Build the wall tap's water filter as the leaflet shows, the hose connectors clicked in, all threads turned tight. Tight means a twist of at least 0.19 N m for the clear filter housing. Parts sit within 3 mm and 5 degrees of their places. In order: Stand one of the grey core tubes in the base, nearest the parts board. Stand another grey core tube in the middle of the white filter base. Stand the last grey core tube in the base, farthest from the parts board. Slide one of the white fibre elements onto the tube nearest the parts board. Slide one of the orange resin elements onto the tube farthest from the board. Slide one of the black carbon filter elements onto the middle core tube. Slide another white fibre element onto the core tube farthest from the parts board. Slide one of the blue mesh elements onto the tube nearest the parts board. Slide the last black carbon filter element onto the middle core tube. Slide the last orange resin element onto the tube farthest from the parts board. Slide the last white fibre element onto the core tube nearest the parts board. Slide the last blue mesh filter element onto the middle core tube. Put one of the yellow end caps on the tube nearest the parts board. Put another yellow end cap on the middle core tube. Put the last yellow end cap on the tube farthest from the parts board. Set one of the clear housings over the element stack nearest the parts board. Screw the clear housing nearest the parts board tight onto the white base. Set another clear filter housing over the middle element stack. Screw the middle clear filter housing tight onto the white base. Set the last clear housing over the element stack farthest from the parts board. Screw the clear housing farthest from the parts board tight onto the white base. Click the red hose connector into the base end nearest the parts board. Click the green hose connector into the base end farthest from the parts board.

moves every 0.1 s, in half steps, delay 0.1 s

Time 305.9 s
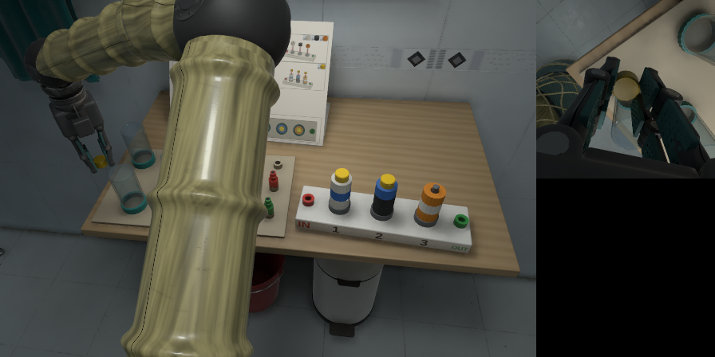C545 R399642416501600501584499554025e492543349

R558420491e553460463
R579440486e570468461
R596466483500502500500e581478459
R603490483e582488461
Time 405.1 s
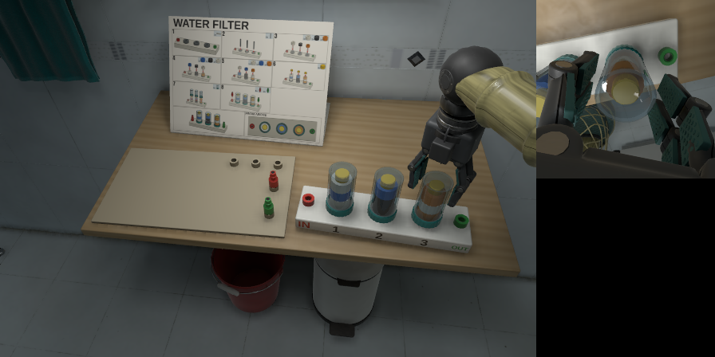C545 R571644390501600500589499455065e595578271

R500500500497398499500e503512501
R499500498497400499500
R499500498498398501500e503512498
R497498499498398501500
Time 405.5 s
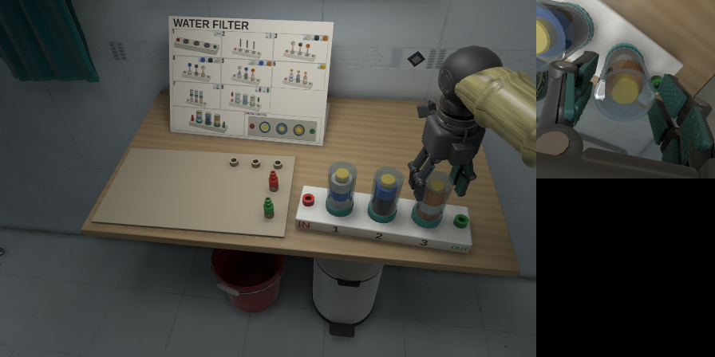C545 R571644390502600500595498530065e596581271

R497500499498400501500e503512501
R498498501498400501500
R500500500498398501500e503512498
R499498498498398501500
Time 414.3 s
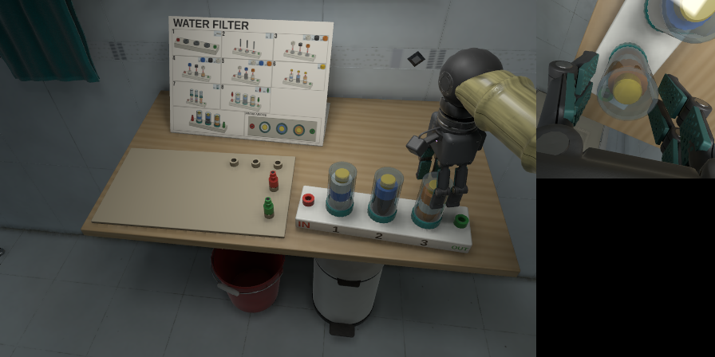C545 R571645389502600500480501598065e597584271

R500498500498398501500e503512498
R500498500498398501500
R499500498498400501500e502508499
R500500500498398501500
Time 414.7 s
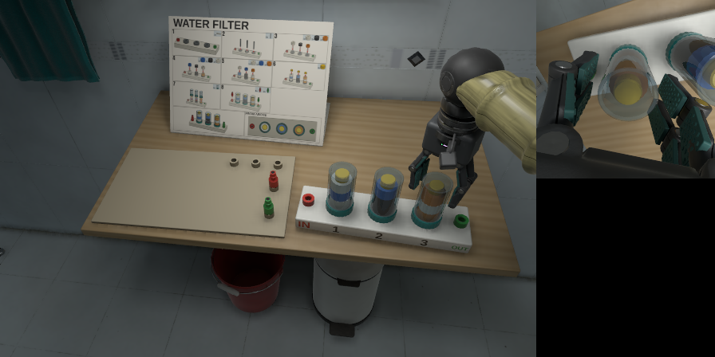C545 R571645389502600500412501548065e597587271

R500500500498398501500e501508502
R500498500498430501500
R499500498500472500500
hold
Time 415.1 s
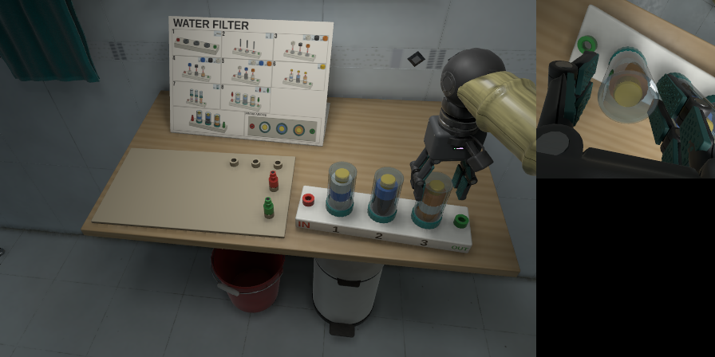C545 R571645389501600500400501498065e598588271

R498498501499500498483
hold
hold
hold
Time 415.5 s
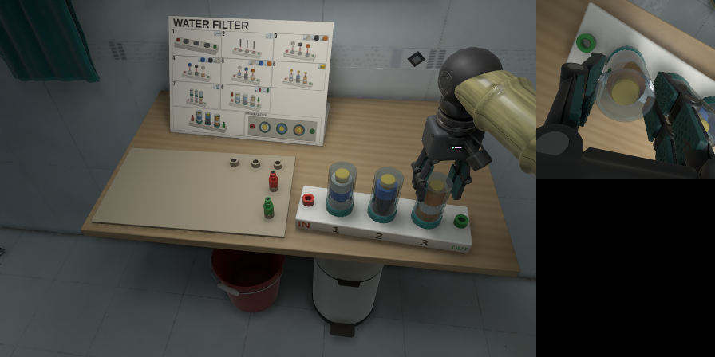C545 R571645389502600499400502497052e598587271

hold
R504500499502502499495
hold
hold
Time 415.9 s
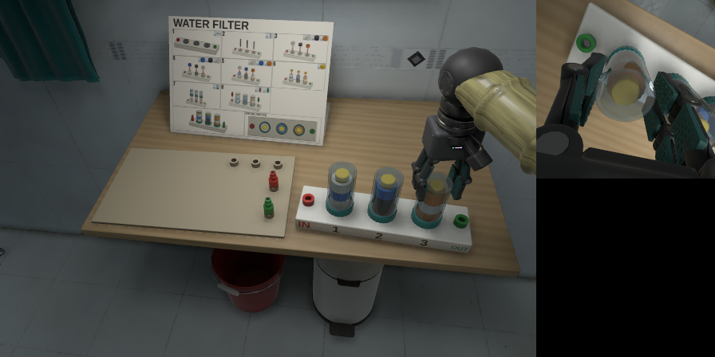C545 R571645389502600500400502497052e598587271

R503502501500516500500
R503504501502534499500e502506499
R503504501502562499500
R503504501502588499500
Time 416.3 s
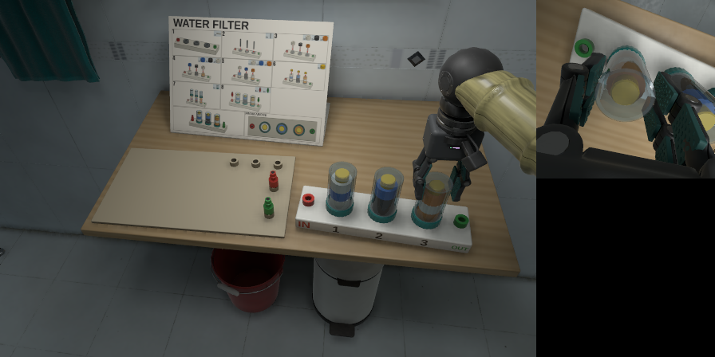C545 R571645389501600500403501523052e598587271

R502504499503598498500e499494498
R502504499503602498500
R503504501502602499500e500500500
R503504501502600499500
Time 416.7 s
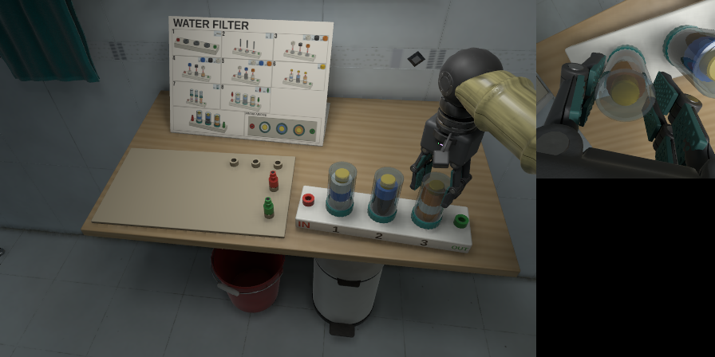C545 R571645389501600500445501583052e597586271

R502504499502602496500
R502504499502602496500e499494498
R502504499502602499500
R502504499503602498500e501498497
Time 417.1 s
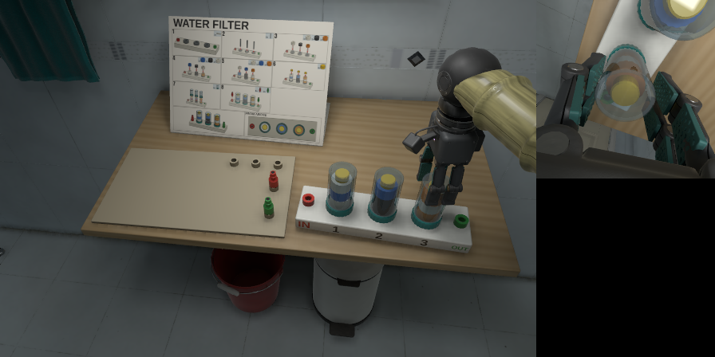C545 R571645390501600499517500598052e597584271

R502504499503602498500
R502502499503600498500
R502502499503602498500e499494498
R502502499502600496500
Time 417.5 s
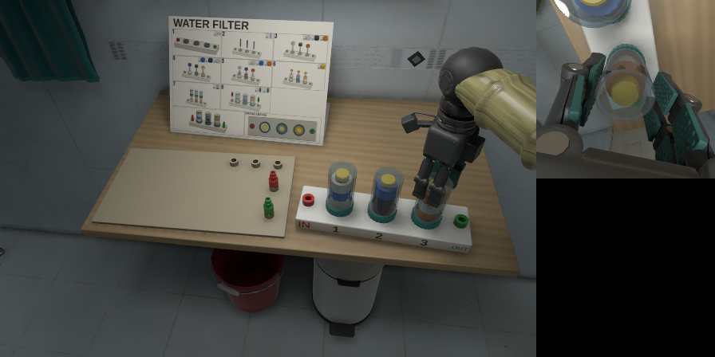C545 R571645390500600499581500559052e596582271

R502502499502600496500e499492498
R502502499502602496500
R502502499501602494500e499494498
R500502500501602494500
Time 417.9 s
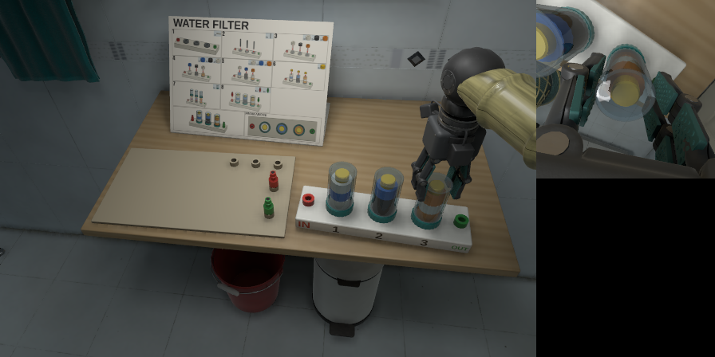C545 R571645390499600500599500488052e596581271

R500502500501602494500
R500502500500600493500e496486501
R500502500498600494500
R500502500499600496500e496488505
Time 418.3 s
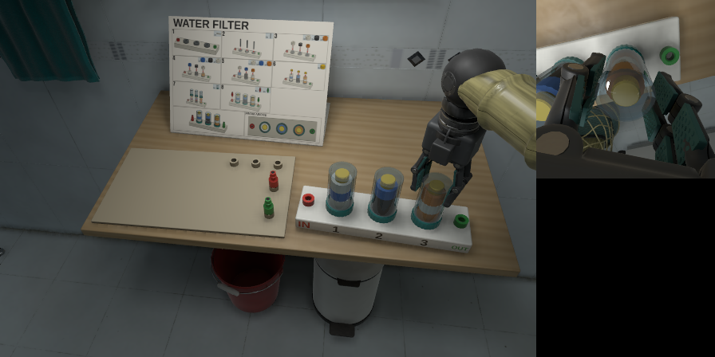C545 R571645390500600501563501422052e596578270

R500502500499600496500
R500502500498596497500e494486506
R500502500498566497500
R500500500499530498500
